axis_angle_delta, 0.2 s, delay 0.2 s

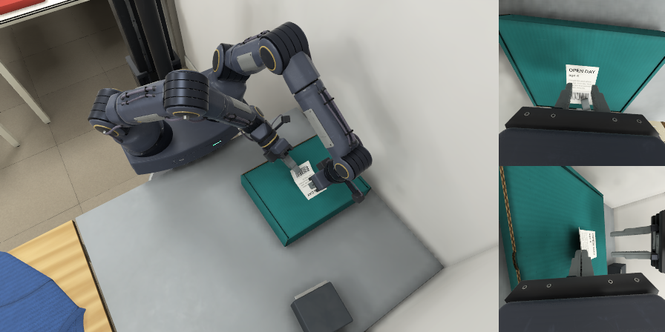R 421 224 92, 75 33 -57, 61 0 79, 0. L 507 240 128, -31 0 -95, 1 -100 0, 36. Base. Camera 781 -181 985, -43 27 -86, 52 85 0

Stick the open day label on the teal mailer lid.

right position: 0.0 0.0 -0.5; rotation: 0.02 1.00 -0.02 2.4; gripper: 0.0
left position: -0.5 -0.3 -1.4
base: 0.0 0.0 0.0
